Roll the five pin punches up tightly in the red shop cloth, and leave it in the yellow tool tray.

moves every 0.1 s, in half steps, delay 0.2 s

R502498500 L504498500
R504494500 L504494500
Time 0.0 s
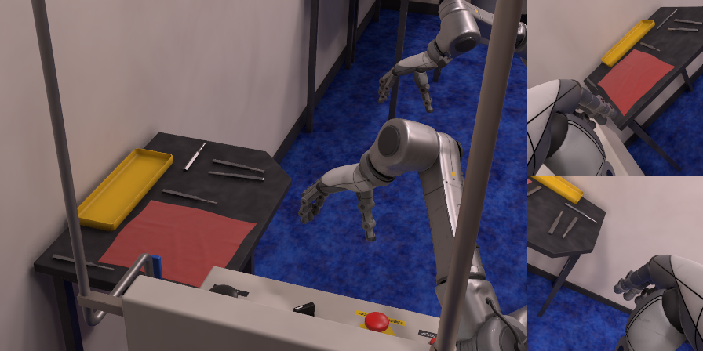C532 R588711676500600500415500552104t509490633i525612635m507613635r489613631e682689703 L535698531500600500585500448104t509510633i525388635m506387635r489387631e586702454

R504484500e498488500 L502484500e496488504
R504472500e498474500 L502470500e496474504
R502460500e498464500 L504458500e496464504
R504450500e496458498 L504450500e494460508
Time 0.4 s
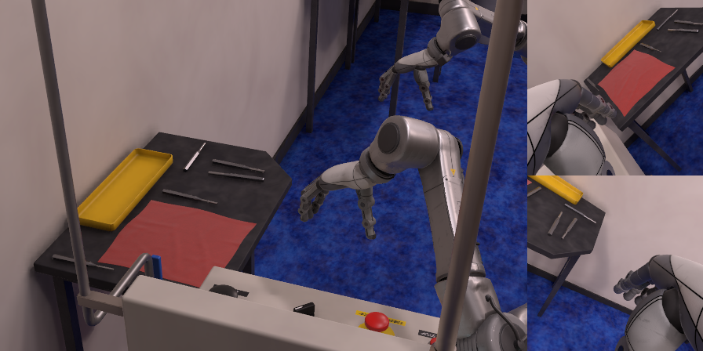C532 R588709676500600500415500552104t509490633i525612635m507613635r489613631e682687702 L535696531501600500585500448104t509510633i525388635m506387635r489387631e586701454

R504448500e496458498 L504450500e494460508
R502456502e496462500 L504454500e494462506
R502456500e496460500 L502454500e496460506
R502456500e498458500 L502454502e496458504
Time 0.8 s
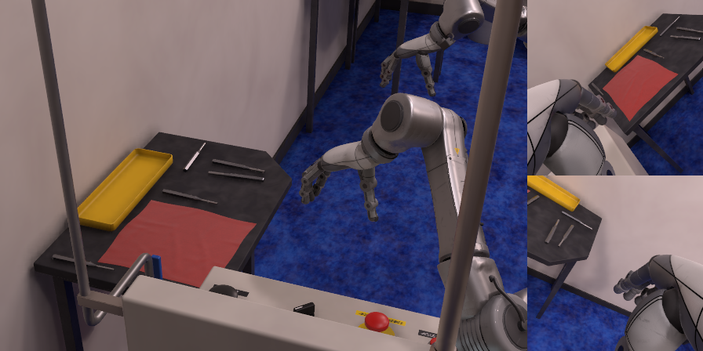C532 R588698676500600500415500552104t509490633i525612635m507613635r489613631e682678702 L536686531500600500585500448104t509510633i525388635m506387635r489387631e585692454

R504456500e498460500 L504456500e498460504
R504462500e498464500 L504462500e498464502
R502462500e498466500 L504462500e496466504
R502462502e496464500 L502460500e496466504
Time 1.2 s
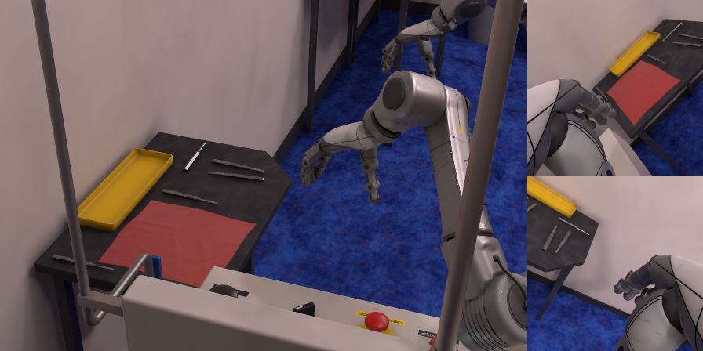C532 R588688676500600500415500552104t509490633i525612635m507613635r489613631e682667702 L536676531500600500585500448104t509510633i525388635m506387635r489387631e585681454

R504458502e498462500 L502458500e496462504
R504456500e498462500 L504456500e496462504
R504458500e496462500 L506456500e496462504
R502466500e498464502 L504464500e498464500
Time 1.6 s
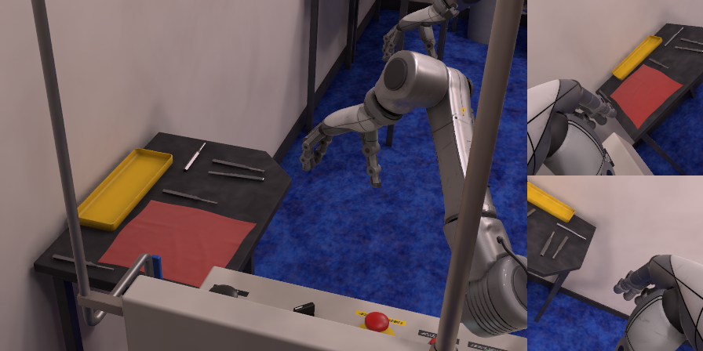C532 R588681676500600500415500552104t509490633i525612635m507613635r489613631e682661702 L535668531501600500585500448104t509510633i525388635m506387635r489387631e585675454

R502478500e498474502 L502478502e500472498
R504490500 L502490500
hold
L504496500
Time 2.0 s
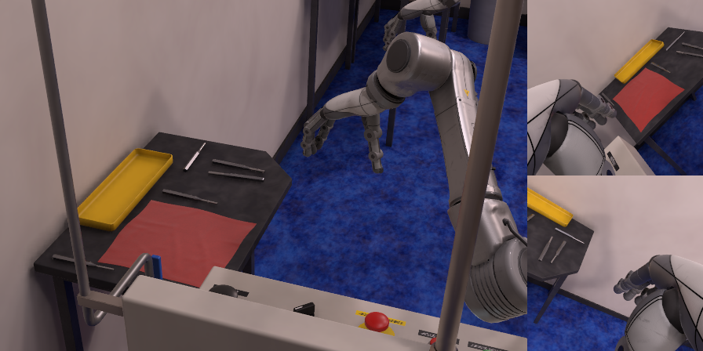C532 R588675676500600500415500552104t509490633i525612635m507613635r489613631e682653703 L535662531500600500585500448104t509510633i525388635m506387635r489387631e586666454

hold
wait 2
Li498500500m500509500r500502500
Li496500500m499532493r499527500
Li493500500m499556471r499558481
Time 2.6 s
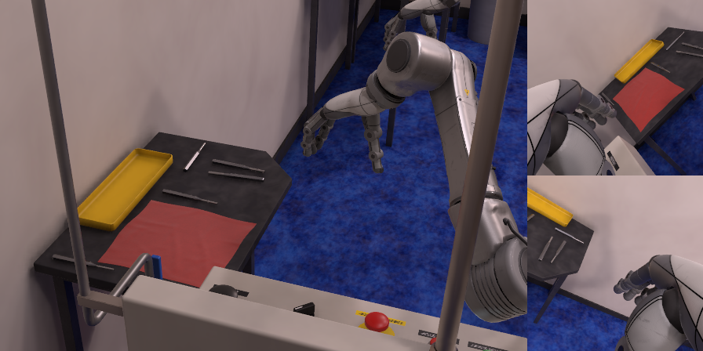C532 R588675676500600500415500552104t509490633i525612635m507613635r489613631e682653703 L536662531500600500585500448104t509510633i525388635m506387635r489387631e586666454

Li494500500m500551453r500563454
Li496500500m501530455r501538446
Lm501509475r502512464
Li499500500m501502490
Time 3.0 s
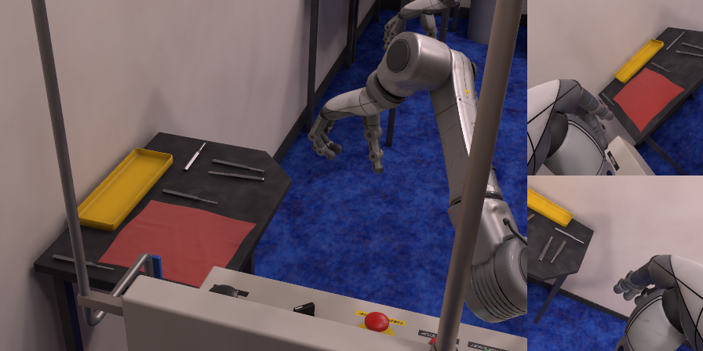C532 R588675676500600500415500552104t509490633i525612635m507613635r489613631e682653703 L535662531500600500585500448078t509510633i518388635m505443607r488445611e586666454

Lr501500493
hold
Ri498500500m499491500r500498500
Ri496500500m498468493r499474500
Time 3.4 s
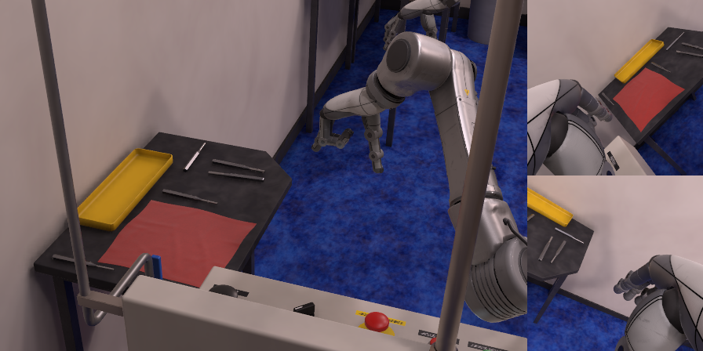C532 R588675676500600500415500552104t509490633i525612635m507613635r489613631e682653703 L535662531500600500585500448074t509510633i516388634m507453580r490457573e586666454

Ri493500500m499444471r499442481
Ri494500499m501449453r500437454
Rm502470455r501462446
Ri498502499r502487464
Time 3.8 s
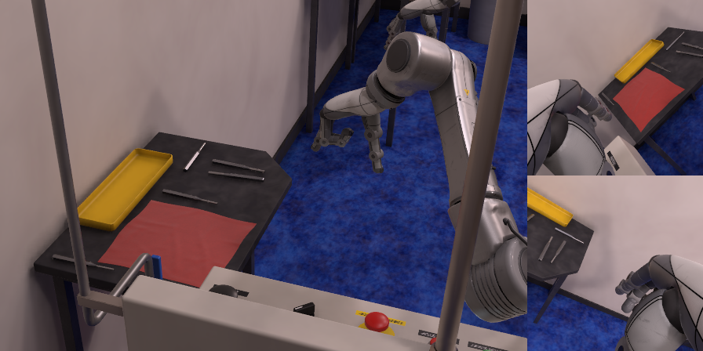C532 R588675676500600500415500552088t509490633i521612635m504577626r487582629e682653703 L535662531500600500585500448074t509510633i516388634m507453580r490456571e586666454

Rm500498490
Rr501500493
Ri500503499 Lt501496501i500502501
L504494500t501493501i500505501
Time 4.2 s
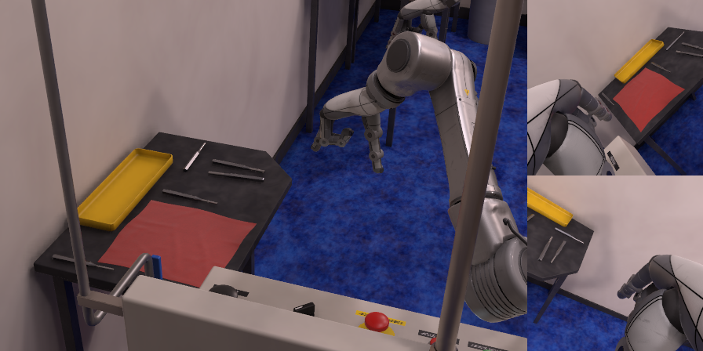C532 R588675676500600500415500552072t509490633i516609635m506547581r489542576e682653703 L535662531500600500585500448074t509510633i516388634m507453580r490457571e586666454

L504490500t502490501i500508501
Lt502490500i500510500
Lt502491500i500510500
Lt502491497i500510498
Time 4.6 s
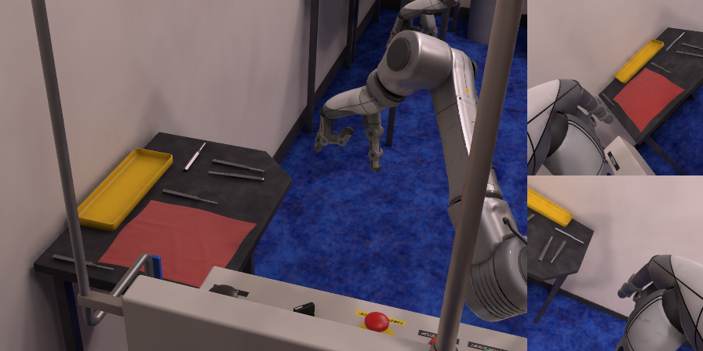C532 R588675676500600500415500552073t509490633i516610635m506547580r490544571e682653703 L535661531500600500585500448064t510503634i516394636m507453580r490457571e586666454

Lt502491494i500510495
Lt503490491i500510491
Lt503490491i500510490
L504496500t502490494i500509493
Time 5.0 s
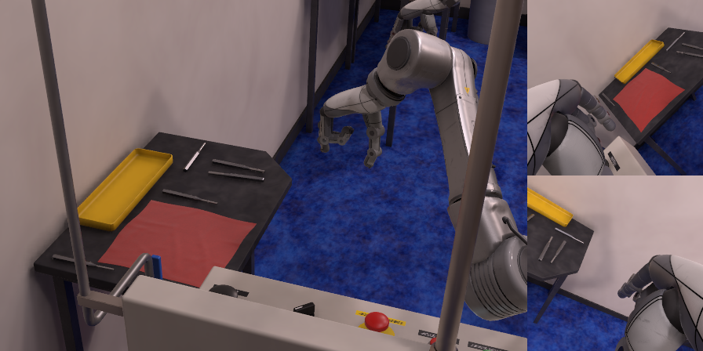C532 R588675676500600500415500552073t509490633i516610635m506547580r490544571e682653703 L535661531500600500585500448044t512490632i517408633m507453580r490456571e585666454

L506496500t502491497i501509497
Li501509500
Li501505500
Lt500497500i500504500
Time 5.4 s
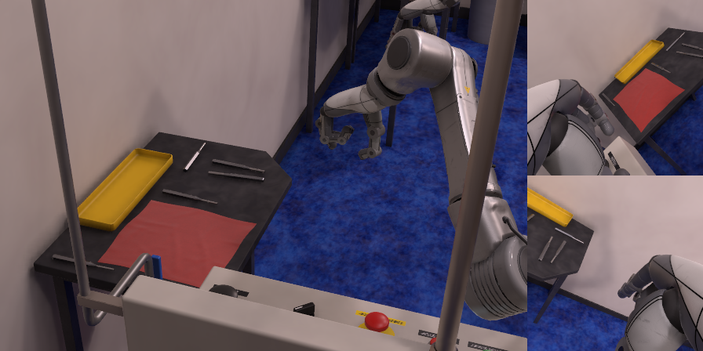C532 R588675676500600500415500552073t509490633i516610635m506547580r490544571e682653703 L536661531500600500585500448023t515476622i517422623m507453580r490457571e586666454

Lt501497500
Lt499501499i500505499
Lt500499500i500501500
L500498504500500502500t500498500i500501500
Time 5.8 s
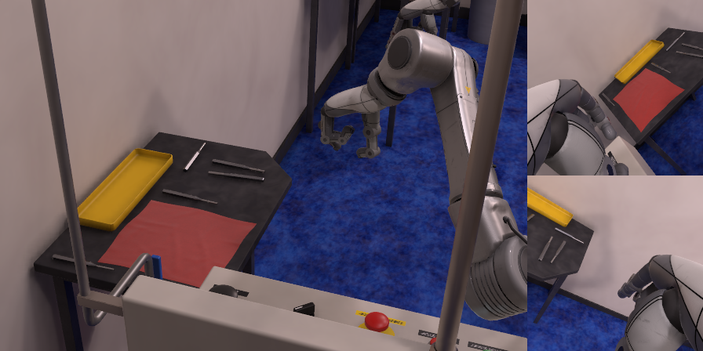C532 R588675676500600500415500552073t509490633i516610635m506547580r490544571e682653703 L536661531500600500585500448017t516473622i518427624m507453580r490457571e586666454

L494498510502502504500t501492499i501505498m500500498r500500498
L485498515506504508500t500499500i500499500m499500500r499500500e494506506
L477500521507504512500t500500501m500500501r500500501e494508506
L469502527507504516500e492514506
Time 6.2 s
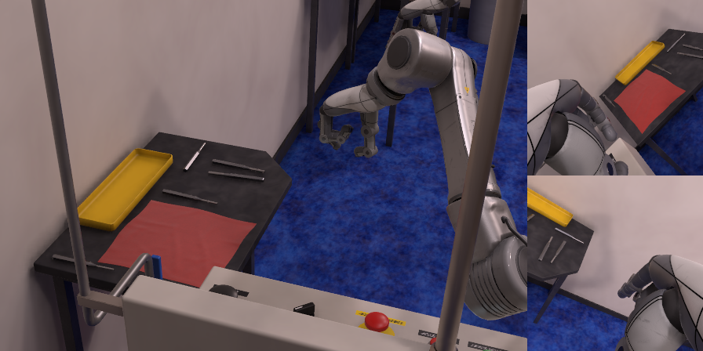C532 R588675676500600500415500552073t509490633i516610635m506547580r490544571e682653703 L534661532498600501585502447011t516469622i518431622m507453579r490456570e585666455

L460502532509506520500t500501500e490518508
L454500538511510525500e490520508
L452500546511512529500e487518511
L450500550510514533500e487520511
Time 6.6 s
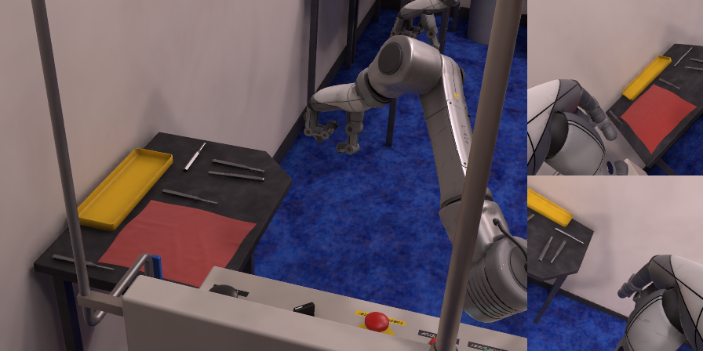C532 R588675676500600500415500552073t509490633i516610635m506547580r490544571e682653703 L525661538486599508581516444015t516471622i518428623m507453581r490456572e583669456

L447498554512516539500e487526511
L449498560512520543500e485532513
L455498564510524547500e485536513
L463496568508526552500e487532513
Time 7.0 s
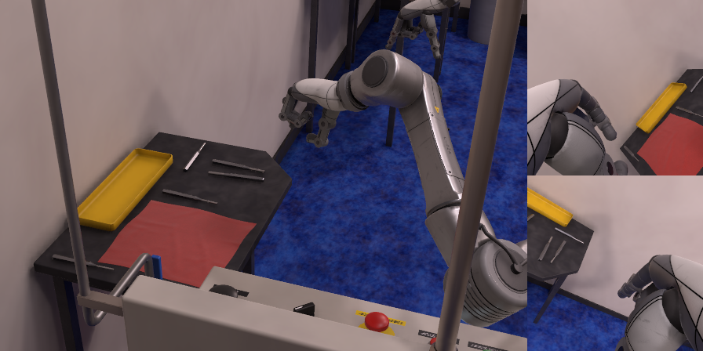C532 R588675676500600500415500552073t509490633i516610635m506547580r490544571e682653703 L513661550464592518568539438015t516471622i518428623m507453581r490456572e581673459

L474500575503530556500e485538515
L488504580499534562500e485538519
L498510582493538570500e483542521
L506510576482536581500e483538523
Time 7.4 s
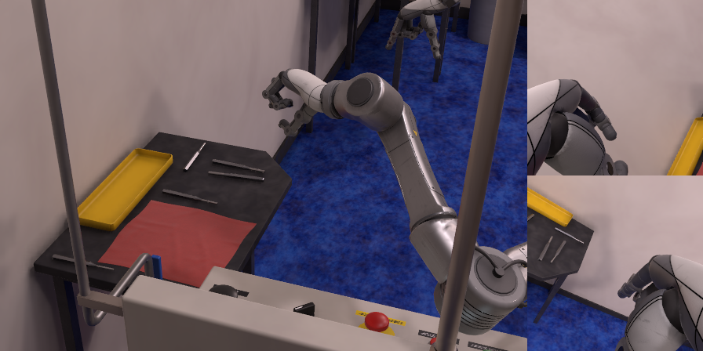C532 R588675676500600500415500552073t509490633i516610635m506547580r490544571e682652703 L504660566438572531534561428015t516471622i518428623m507453581r490456572e578679461

L507502566470528593500e481526527
L509492560459520600500e481518531
L517490561453518604500e478512535
L527498565447516606500e478508537
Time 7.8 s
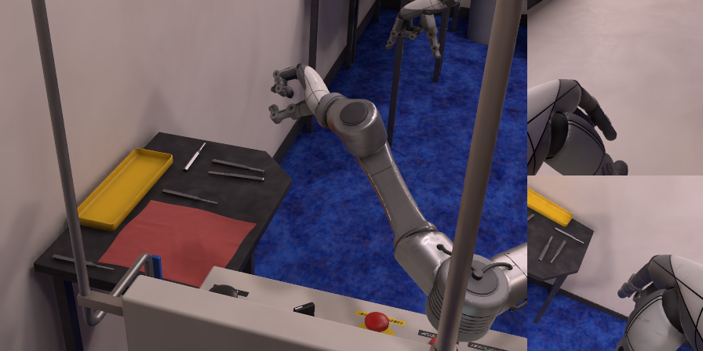C532 R588675676500600500415500552073t509490633i516610635m506547580r490544571e682653703 L503659582413530539480550416015t516471622i518428623m507453581r490456572e575684466

L537516570443518607500e478504539
L547534574441520607500
R502498500 L554558579437524605500
L564578585433532603500
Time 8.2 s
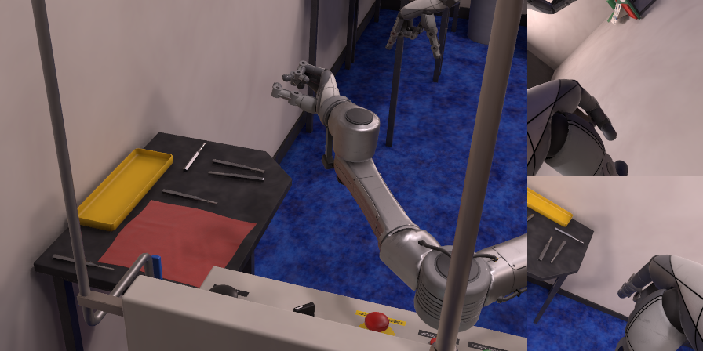C532 R588675676500600500415500552073t509490633i516610635m506547580r490544571e682653703 L508658594413482546454494411015t516471622i518428623m507453581r490456572e572685471

Re496502500 L578600594427544601500e473484555
L588618596420556590500e471474573
L582630582414560576500e470460585
L565630555413556566500e474450585
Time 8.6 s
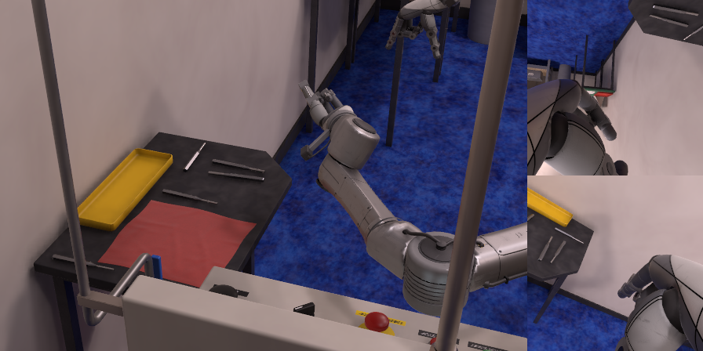C532 R588675676500600500415500552073t509490633i516610635m506547580r490544571e682652703 L526677617463460584474418449015t516471622i518428623m507453581r490456572e566682484

L541622522411550556500e478450587
L516608493412540548500e484448583
L497588472414530540500e490442580
L484568455418522534500e494450578
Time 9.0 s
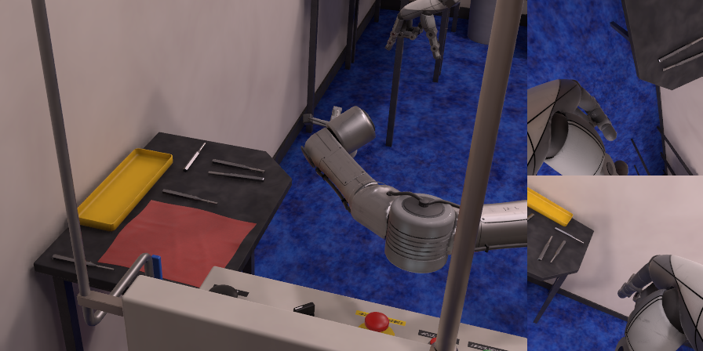C532 R588675676500600500415500552073t509490633i516610635m506547580r490544571e682653703 L540704627506505600507400505015t516471622i518428623m507453581r490456572e563675496

L475542445422514530500e499450572
L469522438427506527500e503450568
L465504436433502525500e505456564
L463486436439498525500e507460556
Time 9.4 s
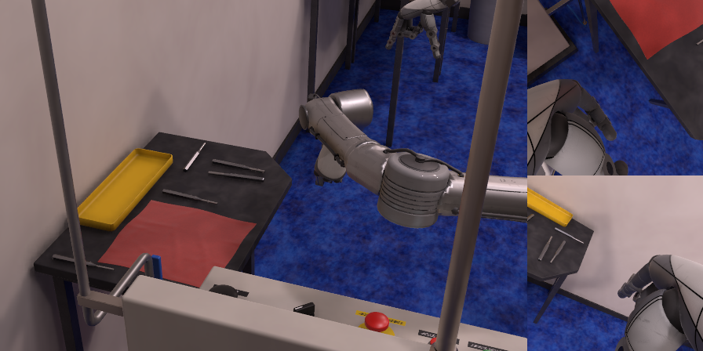C532 R588675676500600500415500552073t509490633i516610635m506547580r490544571e682652703 L535723615512568573540430559015t516471622i518428623m507453581r490456572e562661512

L467474440445494523500e510462551
L470466447453492520500e510466549
L474462453459492518500e510470543
L482462461465492516500e508478536
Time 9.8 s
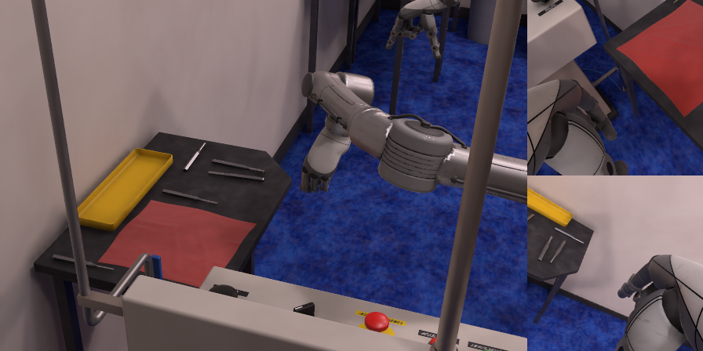C532 R588675676500600500415500552073t509490633i516610635m506547580r490544571e682653703 L527722602499591542548464580015t516471622i518428623m507453581r490456572e564654519

L487466469471492513500e506486532
L491472476479494511500
L495480484486496507500
L498488490492496504500
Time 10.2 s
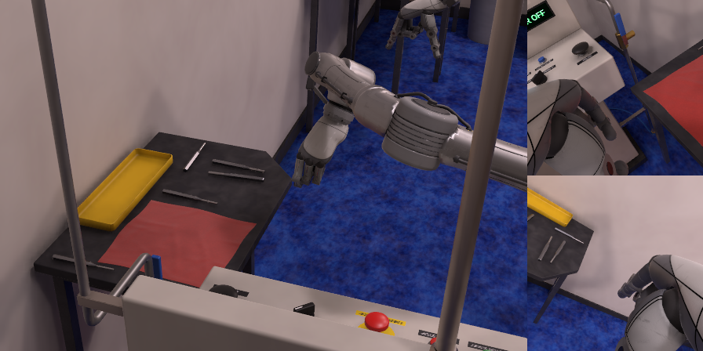C532 R588675676500600500415500552073t509490633i516610635m506547580r490544571e682652703 L521713591484598514546494589015t516471622i518428623m507453581r490456572e566647526

hold
hold
hold
hold
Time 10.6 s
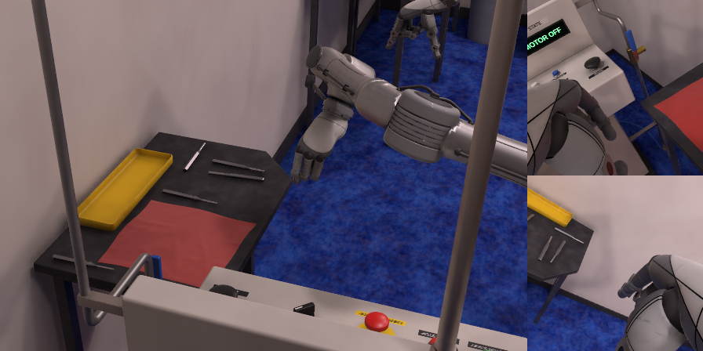C532 R588675676500600500415500552073t509490633i516610635m506547580r490544571e682652703 L520711589482598509544500590015t516471622i518428623m507453581r490456572e566646527

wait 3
B501500500
B505500502
B510500504
L498502498 B516500506
B521500508
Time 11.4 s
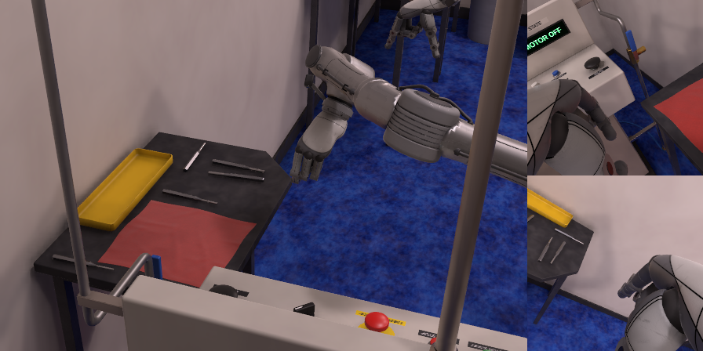C532 R586674676500600500414500552073t509490633i516610635m506547580r490544571e680653704 L519711589481598509543500590015t516471622i518428623m507453581r490456572e565646528

B526500510
B531500512
B536500513
B539501514
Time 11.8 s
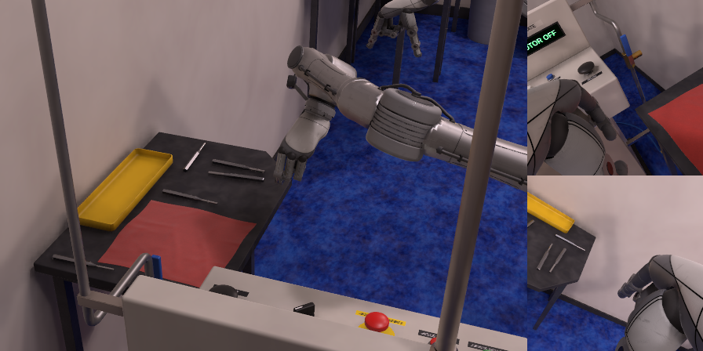C532 R573675679500600500413500549073t509490633i516610635m506547580r490544571e666653708 L508711589481598509541500591015t516471622i518428623m507453581r490456572e556646529

B543501516
B546500517
B549500518
B551501519
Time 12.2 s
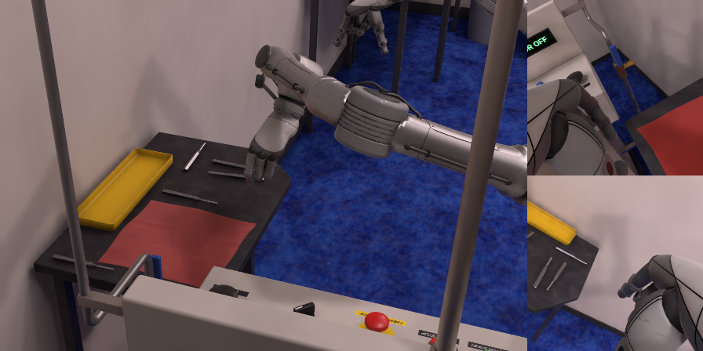C532 R551675681500600500411500545073t509490633i516610635m506547580r490544571e643653716 L491711589481598508536500593015t516471622i518428623m507453581r490456572e542646531

B552501520
B553501520
B553501520
B553501520
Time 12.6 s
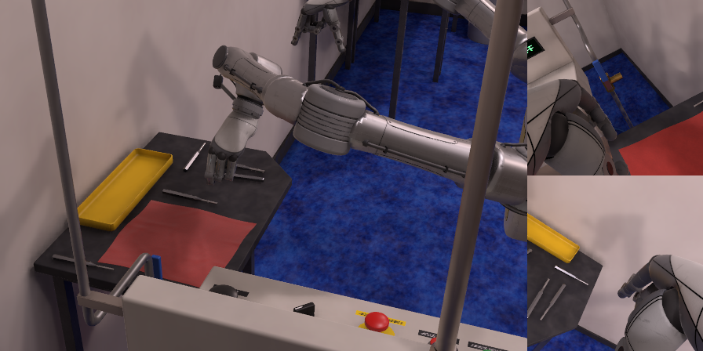C532 R525675683500600500408500540073t509490633i516610635m506547580r490544571e614653723 L469711588481598506531500595015t516471622i518428623m507453581r490456572e524646533

B552500520
B550500519
B548501518
L504496498 B546501517
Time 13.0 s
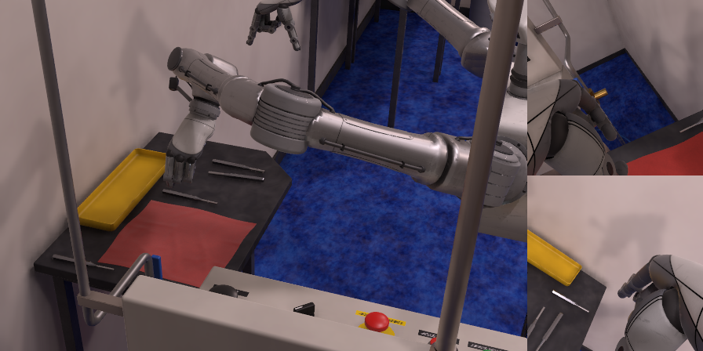C532 R498675684500600500406500534073t509490633i516610635m506547580r490544571e585652729 L448712585480598505525500597015t516471622i518428623m507453581r490456572e506646533

B543500516
B540500515
B536500513
B531500512
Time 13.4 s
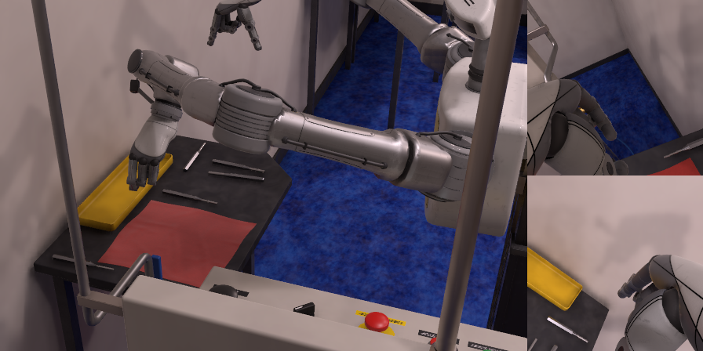C532 R478675683500600500405500530073t509490633i516610635m506547580r490544571e566652731 L433711582480598505521500598015t516471622i518428623m507453581r490456572e495646533

B526500510
B521500508
B516500506
B511500504
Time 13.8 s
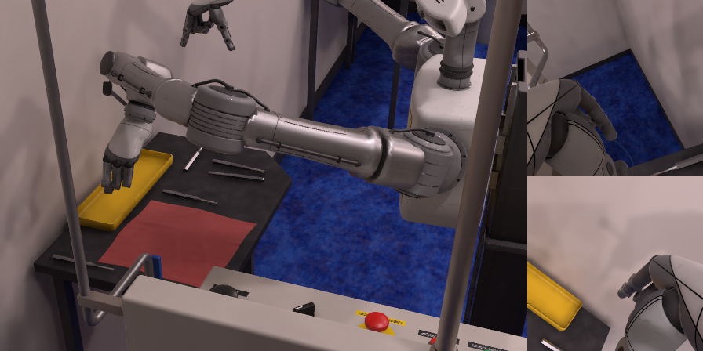C532 R462675682500600500404500527073t509490633i516610635m506547580r490544571e545652733 L420711579480598504517500598015t516471622i518428623m507453581r490456572e482646532

hold
hold
hold
hold
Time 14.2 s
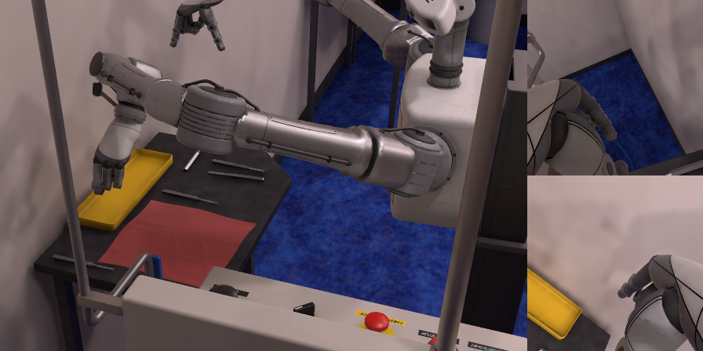C532 R458675682500600500403500526073t509490633i516610635m506547580r490544571e541652734 L417712579480598504517500599015t516471622i518428623m507453581r490456572e480646532

hold
R496526502500502500500t501503501i499500500 L490512500
R496556504500504500500t501506501i500496501 L482526499
R492588508500506500500t501509500i500493500 L472542501
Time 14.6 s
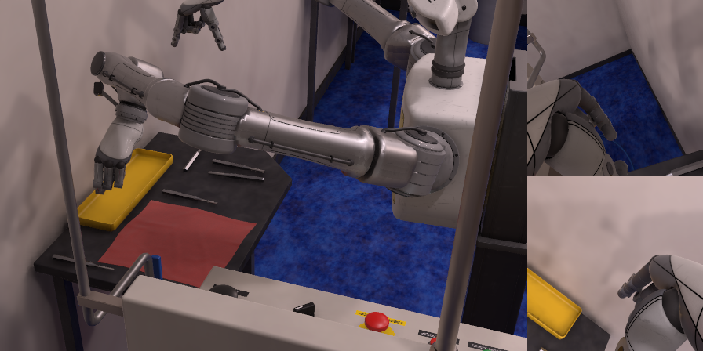C532 R458677682500600500404500526072t509490633i516610635m506547580r490544571e541653734 L417712579480598504517500599015t516471622i518428623m507453581r490456572e479647533

R490610510500506500500t501510500i500491500 L462552502
R487624511500506500500t502510500i500491500 L454562502
R487628511500508502500t502510498i500490498 L450570502
R487628511500508502500t502511494i500489494 L450572500500502502500
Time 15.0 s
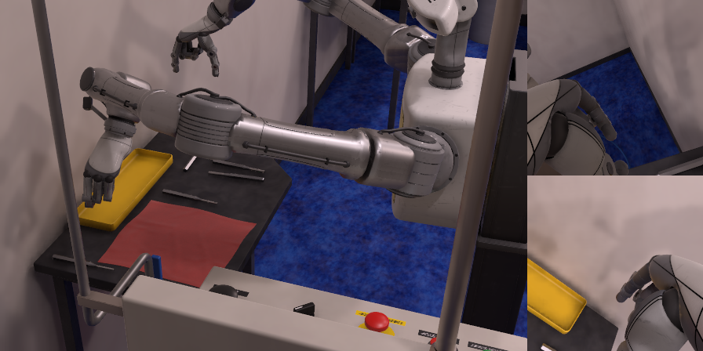C532 R456700684501600500405500531055t511502634i516599636m506547580r490544571e541664737 L409723579481598503516500599015t516471622i518428623m507453581r490456572e476654538

R490626510500508500500t503510491i500490491 L450570500
R490624510500508500500t502510490i500491490 L456568500
R490622510500508502500t502510494i500491494 L466564500
R492610508t502509497i501490497 L478556499
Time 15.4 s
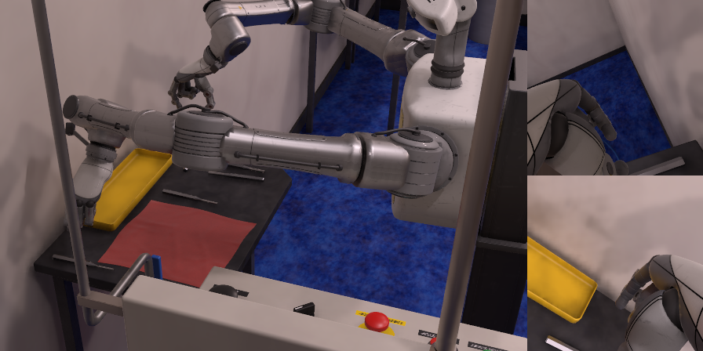C532 R452728686501600500407501536033t514516625i516585626m506547580r490544571e540677738 L398739580481598503517500599015t516471622i518428623m507453581r490456572e473666546

R496594506500504502500t501507499i501490499 L486548497
R498572502i501495500 L494538500
R500550500t500503500i500497500 L500528498
R502526500t500503500 L504514500
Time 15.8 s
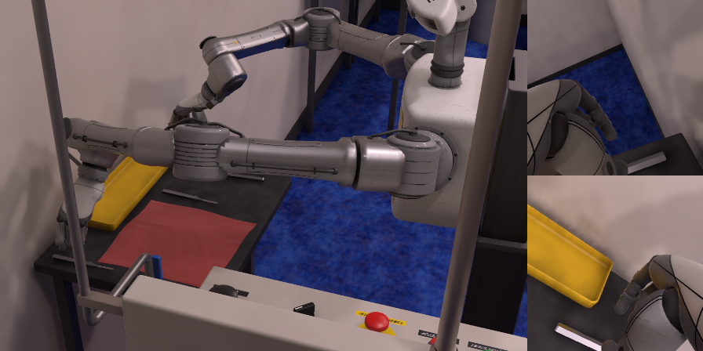C532 R451747688500600500408500539019t516525622i517574623m506547580r490544571e539686737 L394749580480598503517500599015t516471622i518428623m507453581r490456572e473673550

R502508500500500500500t500500499i501493498m500500499r500500499 L504504498
R502496498t500501500i500499500m501500500r499500500
Rt500502500i500498500
Rt501508499i501495498m500500498r500500498
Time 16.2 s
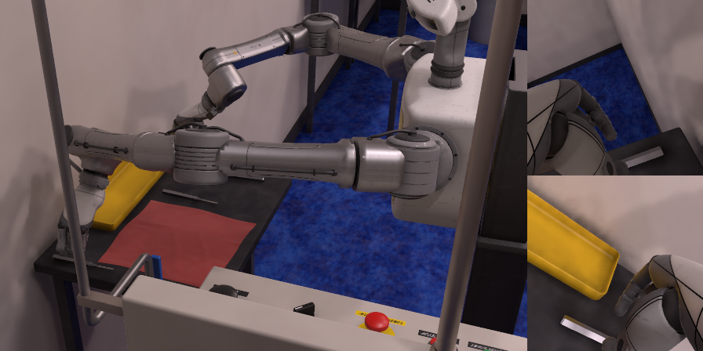C532 R451753688500600500408500539015t516527621i518570623m507547579r489544571e539690736 L394753580480598503517500598015t516471622i518428623m507453581r490456572e472676551

Rt500501500i500501500m500500501r501500500
hold
R502496498m500500502 L502496498
hold
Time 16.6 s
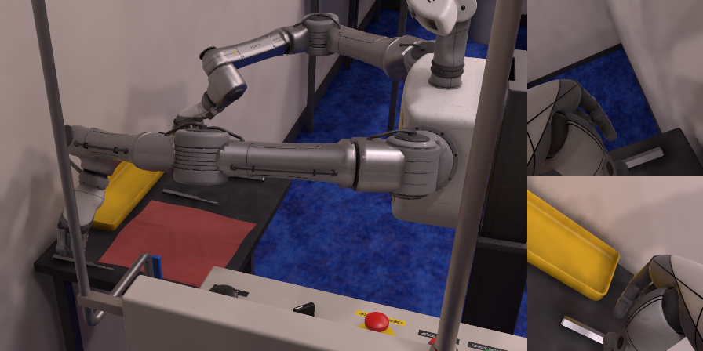C532 R451752688500600500408500539012t516530622i518571623m507547580r490544571e539689736 L394753580480598503517500598015t516471622i518428623m507453581r490456572e472676551

hold
hold
L502518498500502500500
L502536498500504500500
L502542498
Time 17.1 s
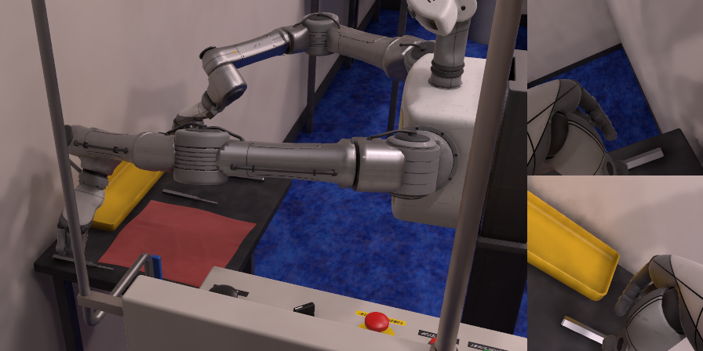C532 R451752688500600500408500539014t516529622i518572623m507547580r490544571e539689736 L394753580480598504517500598015t516471622i518428623m507453581r490456572e472676551

L502536500
L504522500
hold
L502496498
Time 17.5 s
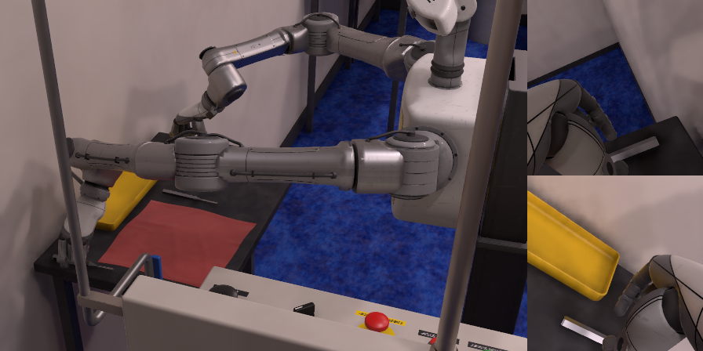C532 R451752688500600500408500539014t516529622i518572623m507547580r490544571e539689736 L394762580480598504519500598015t516471622i518428623m507453581r490456572e472681553

hold
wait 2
L504500500
L504504500
L502506498
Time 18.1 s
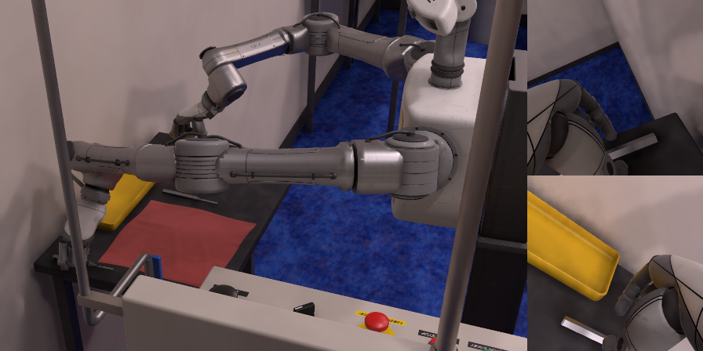C532 R451752688500600500408500539014t516529622i518572623m507547580r490544571e539689736 L393762580480598504519500598015t516471622i518428623m507453581r490456572e472681552

L502506498
L504508498
L502498498
hold
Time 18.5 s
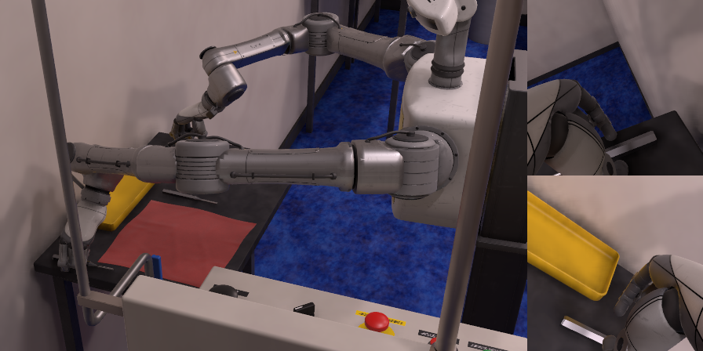C532 R451752688500600500408500539014t516529622i518572623m507547580r490544571e539689736 L393763580480598504519500598015t516471622i518428623m507453581r490456572e473682553

hold
hold
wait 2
L504498498
L506500498t500497500i500503500
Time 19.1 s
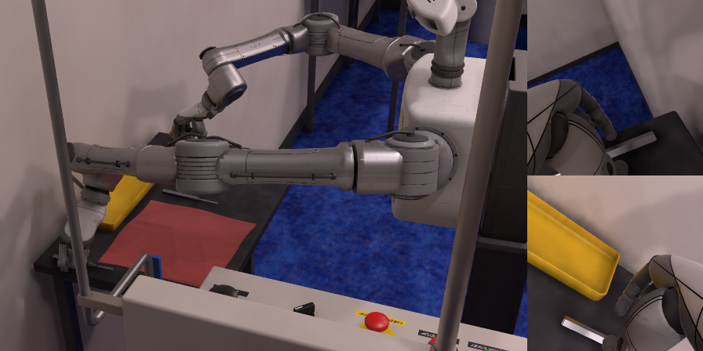C532 R451752688500600500408500539014t516529622i518572623m507547580r490544571e539689736 L393763580480598504519500598015t516471622i518428623m507453581r490456572e472682553

L508500498502500502500t500495500i500504500
Li500504500
Lt501496500i501504500
Lt501496500i501504500
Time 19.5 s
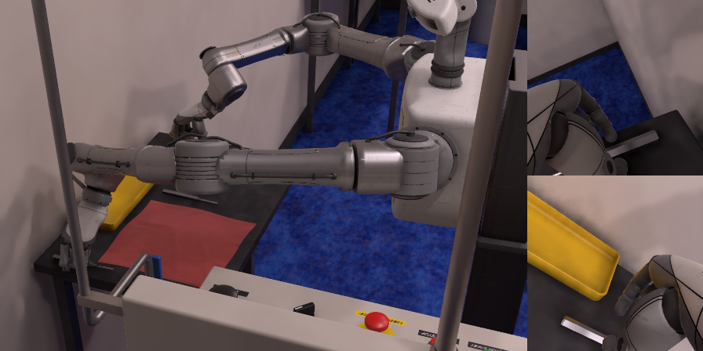C532 R451752688500600500408500539014t516529622i518572623m507547580r490544571e539689736 L394763579479598504519500598009t517467622i518431623m507453581r490456572e472681551

Lt500496501i500504501
Lt501496501i500504501
Lt501496500i500504500
Lt500499500i500501500
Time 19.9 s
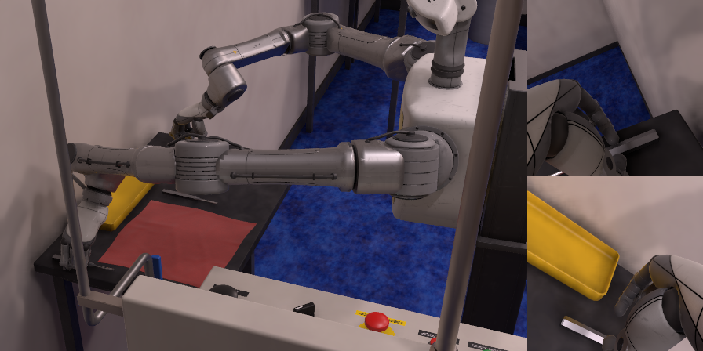C532 R451752688500600500408500539014t516529622i518572623m507547580r490544571e539689736 L394763580479598504519500598003t517463623i519436624m507453581r490456572e472681551

Lt500496498i500503498m500500499r500500499
Lt501494498i501504498m500500497r500500497
Li501505498m500500496
Lr500500497
Lt500495499m500500497r500500497
L502494498
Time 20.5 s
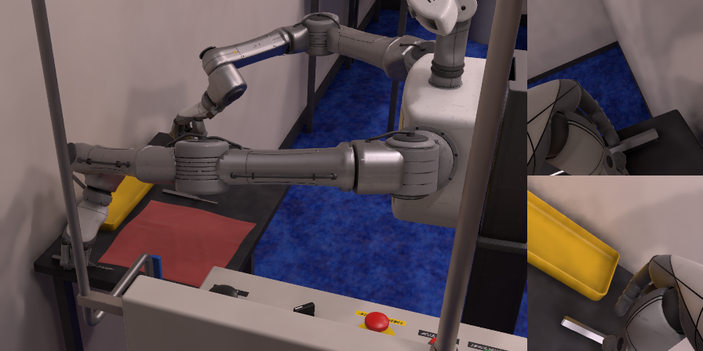C532 R451752688500600500408500539014t516529622i518572623m507547580r490544571e539689736 L394763580479598504519500598001t518462622i519437623m507453577r490456569e472681552

L502472498
L504446500t500495498m500500498r500499499
L516418505500502500500t500495498i500504498
L532404509500508500500t501494498i501505498m500500498r499499498
